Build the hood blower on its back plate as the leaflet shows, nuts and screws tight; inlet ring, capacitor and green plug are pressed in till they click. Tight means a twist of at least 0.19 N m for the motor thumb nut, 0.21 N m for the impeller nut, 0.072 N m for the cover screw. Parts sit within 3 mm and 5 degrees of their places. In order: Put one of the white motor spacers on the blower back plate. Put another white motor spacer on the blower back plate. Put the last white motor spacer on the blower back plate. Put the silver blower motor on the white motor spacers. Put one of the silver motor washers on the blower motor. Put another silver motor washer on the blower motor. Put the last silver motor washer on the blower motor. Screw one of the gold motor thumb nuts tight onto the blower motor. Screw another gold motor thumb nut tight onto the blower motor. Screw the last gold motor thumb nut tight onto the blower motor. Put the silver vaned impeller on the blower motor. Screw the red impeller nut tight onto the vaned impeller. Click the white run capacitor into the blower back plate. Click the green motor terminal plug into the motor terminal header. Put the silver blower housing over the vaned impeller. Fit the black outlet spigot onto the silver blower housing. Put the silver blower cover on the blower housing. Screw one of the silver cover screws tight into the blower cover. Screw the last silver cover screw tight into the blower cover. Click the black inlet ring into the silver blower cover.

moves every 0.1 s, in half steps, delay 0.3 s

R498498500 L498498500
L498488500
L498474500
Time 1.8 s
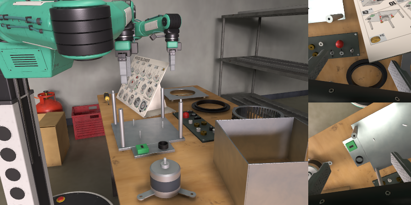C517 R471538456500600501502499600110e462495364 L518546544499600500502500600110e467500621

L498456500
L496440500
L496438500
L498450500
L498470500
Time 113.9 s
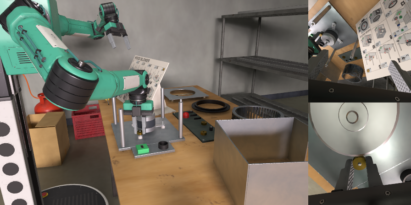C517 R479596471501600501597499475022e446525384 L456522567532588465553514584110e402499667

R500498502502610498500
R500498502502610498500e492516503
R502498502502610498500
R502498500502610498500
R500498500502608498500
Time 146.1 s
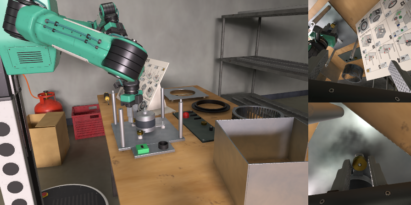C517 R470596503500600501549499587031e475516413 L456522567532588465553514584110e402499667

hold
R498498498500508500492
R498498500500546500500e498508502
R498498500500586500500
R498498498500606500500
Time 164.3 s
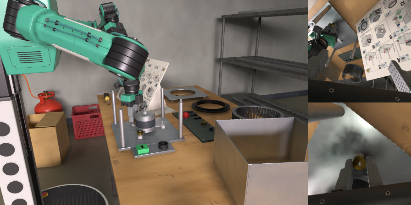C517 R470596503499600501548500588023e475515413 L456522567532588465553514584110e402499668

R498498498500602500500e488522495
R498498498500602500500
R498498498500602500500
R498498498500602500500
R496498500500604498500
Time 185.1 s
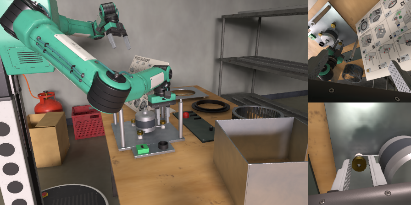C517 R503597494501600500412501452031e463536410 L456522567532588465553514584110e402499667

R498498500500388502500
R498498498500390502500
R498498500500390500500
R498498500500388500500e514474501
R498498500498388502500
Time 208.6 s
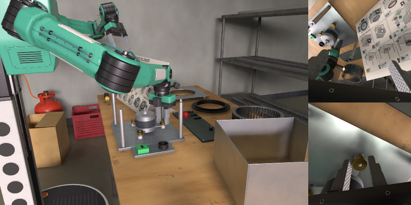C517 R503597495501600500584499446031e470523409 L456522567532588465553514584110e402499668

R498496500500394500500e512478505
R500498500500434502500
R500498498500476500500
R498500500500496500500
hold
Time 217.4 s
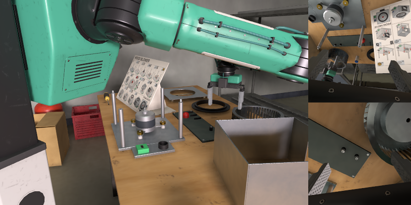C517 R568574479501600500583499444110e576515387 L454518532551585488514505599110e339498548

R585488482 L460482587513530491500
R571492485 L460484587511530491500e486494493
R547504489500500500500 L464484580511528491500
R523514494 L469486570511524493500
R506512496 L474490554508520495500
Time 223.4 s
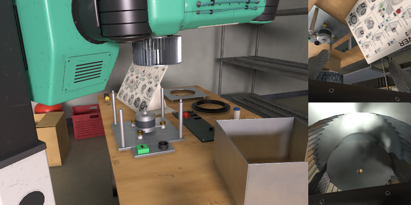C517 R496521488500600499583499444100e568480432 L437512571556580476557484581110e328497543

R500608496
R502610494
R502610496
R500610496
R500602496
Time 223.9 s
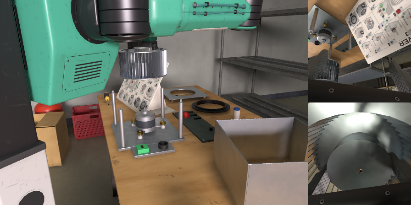C517 R484537490500600500583500444100e563488440 L437512571556580476557484581110e329497543

R500592496
R502572496
R502548496
R500522496
hold
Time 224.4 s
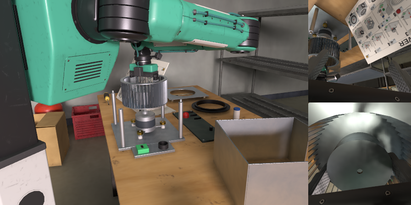C517 R484566490500600500583500444100e562504439 L437512571556580476557484581110e328497543

R500496498
hold
hold
hold
R502496496
hold
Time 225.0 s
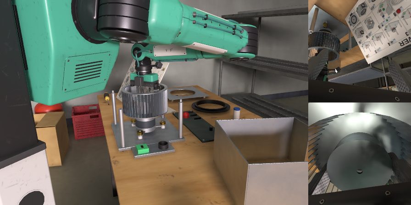C517 R484573490500600500583500444100e562508438 L437512571556580476557484581110e328497543

R502496496
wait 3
R496502494498500500500
R493510489
R495516490e498504502
R498516494500500502500
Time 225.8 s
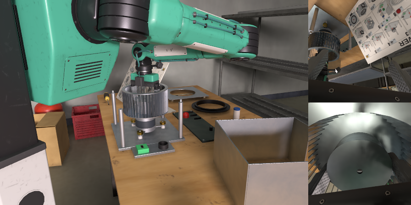C517 R485573490500600500583500444100e562508438 L437512571556580476557484581110e329497543

R500510496
hold
hold
hold
R500506498
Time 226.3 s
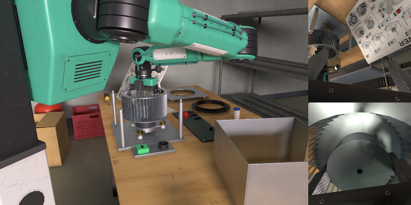C517 R484577489499600499583500444100e561510438 L437512571556580476557484581110e329497543

R500518498
R500520496
R500516496
R500514498
R500514498
R500514496
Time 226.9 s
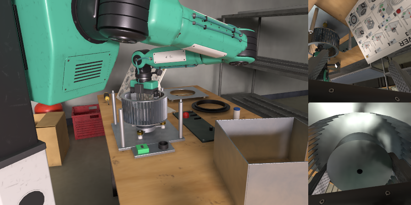C517 R484581489499600499583500444100e561512437 L437512571556580476557484581110e329497543

R500512496
R500506498
hold
hold
R500498498502500500510
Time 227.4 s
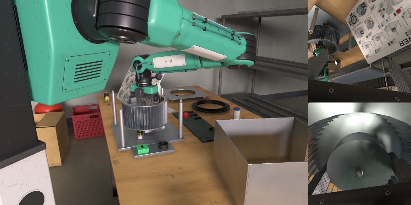C517 R484585489499600499583500444100e560515437 L437512571556580476557484581110e328497543

hold
hold
hold
hold
hold
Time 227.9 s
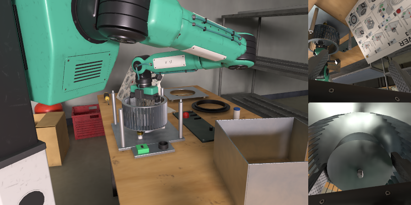C517 R484586489499600500583501444110e560515437 L437512571556580476557484581110e329497543

R500484496
R500466496
R500444498
R502428498
R510412505
R523410516e512442503
R546428531
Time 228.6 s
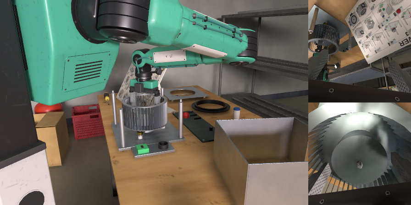C517 R484577489499600500583501444110e561512437 L437512571556580476557484581110e329497543

R567452547
R580474554
R582484558
R584490558
R584490558
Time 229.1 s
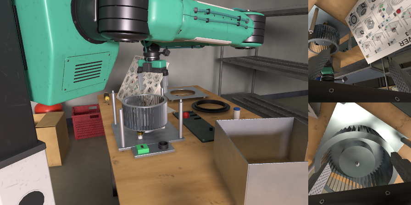C517 R495560497499600500583501444110e565500436 L437512571556580476557484581110e329497543

R584490558
R582492560
R582498558
R578510556
R565540545502500498500
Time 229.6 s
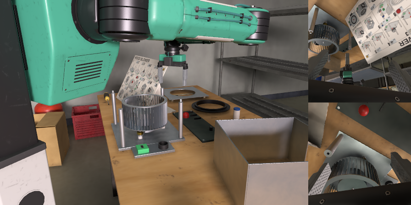C517 R517557514499600499583500444110e566497434 L437512571556580476557484581110e328497543

R544572529
R521592512
R508600503
R498594498
R498584496e483538511
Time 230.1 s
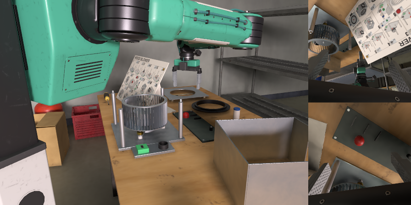C517 R533568526499600499583500444110e564500437 L437512571556580476557484581110e328497543

R500562496
R500542496
R498520496
hold
R500498498
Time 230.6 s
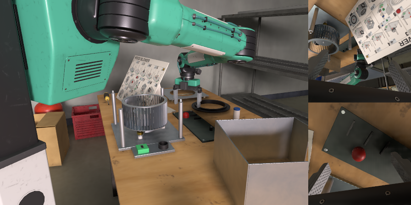C517 R534589526500600500583500444110e560511439 L437512571556580476557484581110e328497543

hold
R500500498500500500492
R498502498
R496508496
R496510496
R496510496
R496512496500500498492
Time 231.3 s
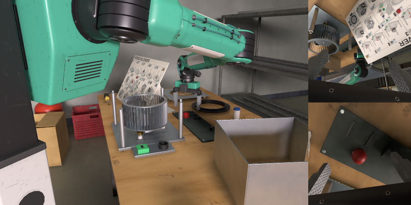C517 R533591526500600500583500444110e560512439 L437512571556580476557484581110e328497543

R496516496
R496524496500500500492
R498532496
R500534496500500500492
R500528496
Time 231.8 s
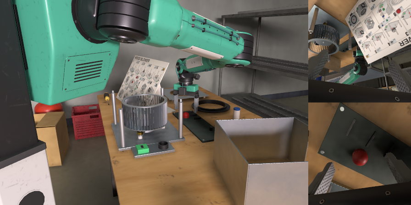C517 R532595526501600500583499444094e559514439 L437512571556580476557484581110e328497543

R500514496500500500492
R500502498
R500498498500500500492
R500498498
R500498498500500500492
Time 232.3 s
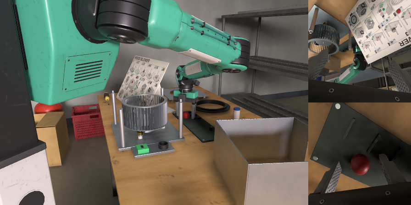C517 R532603525500600499583499444070e557518440 L437512571556580476557484581110e328497543

hold
R500498498502500500492
hold
R500498496500500500492
hold
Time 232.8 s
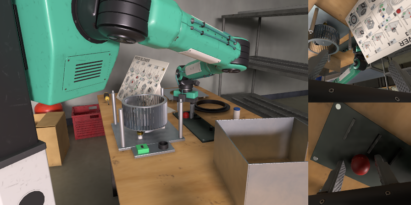C517 R532603525500600499583499444054e557518440 L437512571556580476557484581110e328497543

R500498498500500500492
hold
R500498498500500500492
hold
R500498498500500500492
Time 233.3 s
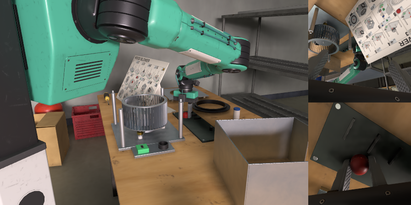C517 R532603525500600499583499444031e557518440 L437512571556580476557484581110e328497543

hold
hold
R500482496
R498462496
R493440491502496500500
R481428483500490500500
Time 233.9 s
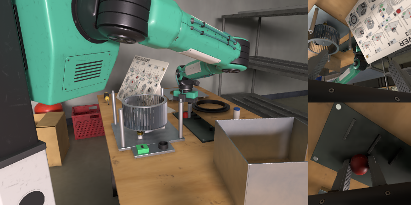C517 R532602525500600499583499444031e557518440 L437512571556580476557484581110e328497543

R464420469500482500500
R445420460500476500500
R439420454498472502500
R435420451498470502500
R437420451498470502500
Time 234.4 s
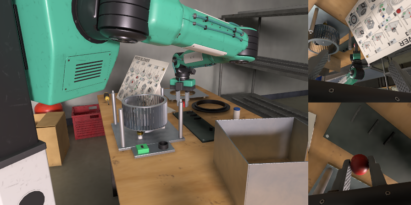C517 R527585521501600500588499452031e561510437 L437512571556580476557484581110e328497543

R437420451500470500500e508456501
R437420451498470500500
R437420451498470502500
R435420451498470502500
R437420451500470502500
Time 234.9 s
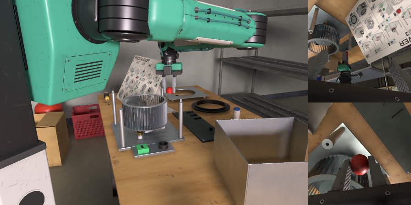C517 R510564509501600501597499477031e566500434 L437512571556580476557484581110e328497543

R437422451500470500500
R437428453498472500500
R439462454498472500500
R445506458498474502500
R466558472500484502500
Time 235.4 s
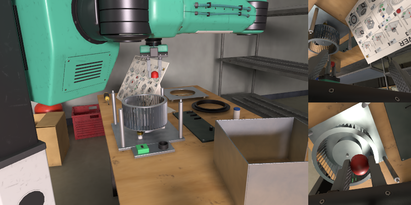C517 R492542496501600500600499506031e565488437 L437512571556580476557484581110e329497543

R489590489
R500600496
R502590496500500500500
R500568496e496530500
R500546498e496522500
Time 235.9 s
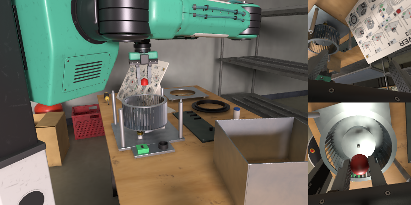C517 R484554490500600500598500519031e563494440 L437512571556580476557484581110e329497543

R500522498e498512500
hold
hold
hold
R499512492
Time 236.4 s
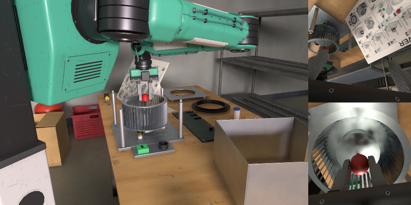C517 R484568490500600500598500519031e562502440 L437512571556580476557484581110e328497543

R497524490502500502500
R497532490
R498532494502500500500
R498530496
R498522496
R500512496
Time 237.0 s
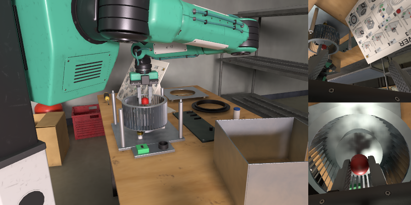C517 R484572489499600500598501519031e562505439 L437512571556580476557484581110e329497543

hold
hold
hold
hold
R498500496502508500500
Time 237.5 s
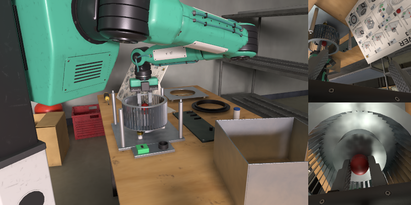C517 R484578488500600501598500519031e562508438 L437512571556580476557484581110e329497543

R498500496502544500500
R498500496500584502500
R498500496500604502500
R498500494502608502500e497530488
R498500494502610502500
R498500494502610502500
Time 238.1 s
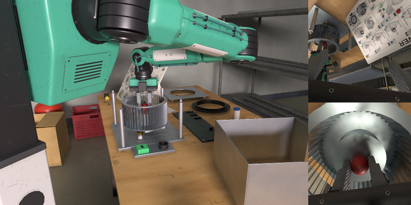C517 R484578488500600501598500479031e561511437 L437512571556580476557484581110e329497543

R498500494502608502500
R498500494502608502500
R498500494502610502500e491534489
R498500494502602502500
R498500494500566500500
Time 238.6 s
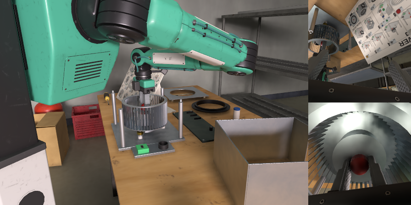C517 R484578489500600501536501407031e560519434 L437512571556580476557484581110e328497543

R498500494500526500500
hold
hold
R498500494500500500510
R498500494500500500509
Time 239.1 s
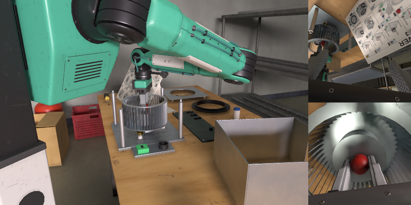C517 R484578489500600501478501402031e559525432 L437512571556580476557484581110e328497543

hold
hold
R500500498500476500500
R500500498500434500500
R500498498500402500500
R500496498500392500500e509460513
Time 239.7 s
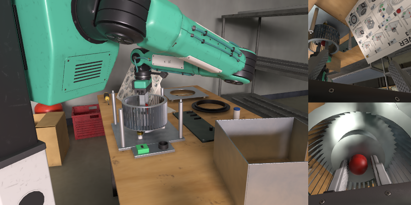C517 R484578488500600501478501402040e559526432 L437512571556580476557484581110e329497543

R500498496500388500500
R502498498500388500500
R500498498500390500500
R500498500500390500500e505466512
R500498498500390500500
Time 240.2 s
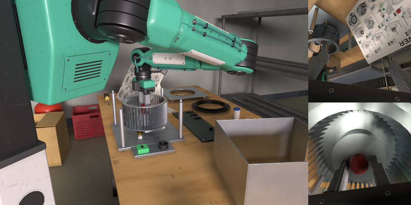C517 R484578488500600501556501417040e561518435 L437512571556580476557484581110e329497543

R500498498500390500500
R500498498500390500500
R500498498500390500500e501466512
R500496498500390500500
R500498498500390500500
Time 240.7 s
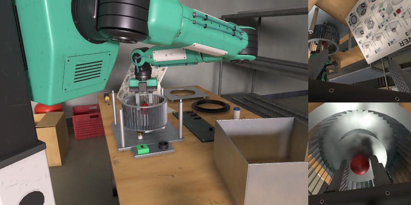C517 R484578488500600501600500503040e562510438 L437512571556580476557484581110e329497543

R500498498500390500500
R500498498500390500500e497468512
R498498496500390500500
R500498498500390498500
R500498496500390498500
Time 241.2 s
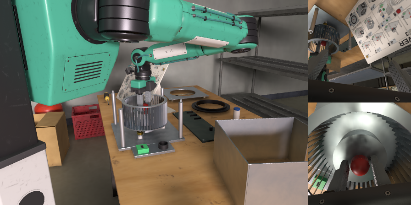C517 R484578489499600501551499586040e562502440 L437512571556580476557484581110e329497543

R500498498500390500500
R500498496498390500500
R500498496500390500500e493470512
R500500496500388500500 Le504498502
R500498498500390498500
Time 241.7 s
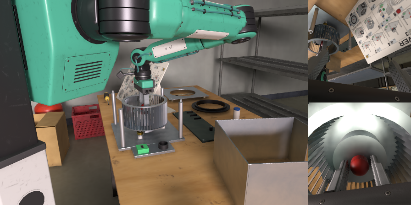C517 R483578488499600501454499589040e561495443 L437512571556580476557484581110e329497543

R500498498500390498500
R500498496500390500500
R502498496500390500500
R502498498500390498500
R500498496500414498500
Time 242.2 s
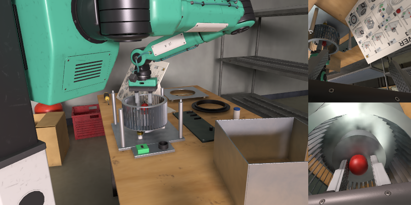C517 R483578488500600501400500509040e559488446 L437512571556580476557484581110e328497543

R498498496500456500500
hold
hold
hold
R504498500500500500492
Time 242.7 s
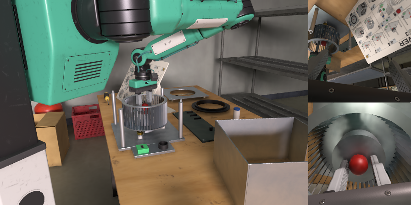C517 R483578488499600501424500435040e558484446 L437512571556580476557484581110e328497543

R504498500500508500500
R502498498500546500492
R502498498500586500500
R502498498500606500492e504516498
R502498498500612500500
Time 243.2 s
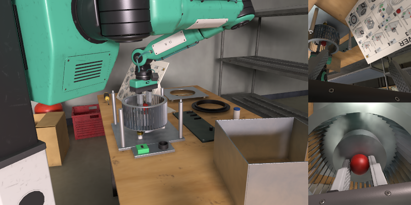C517 R484578488499600501421500439032e559484446 L437512571556580476557484581110e328497543

R502498498500612500500
R502498498502612500500
R502498498502612500500
R502498498500614500500
R502498498502612500500e505520492
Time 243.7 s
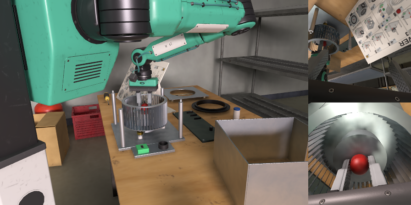C517 R484578488500600501405499531031e560489445 L437512571556580476557484581110e328497543

R502498498502612500500
R502498498502612500500
R502498498502612500500
R502498498502612500500
R502498496502612500500e503526490
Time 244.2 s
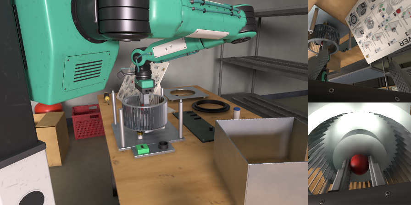C517 R484578488500600500477500597031e561495443 L437512571556580476557484581110e328497543

R502498496502612500500
R502498496502612500500
R502498496502612500500e501526490
R502498496502612500500
R502498496502612500500
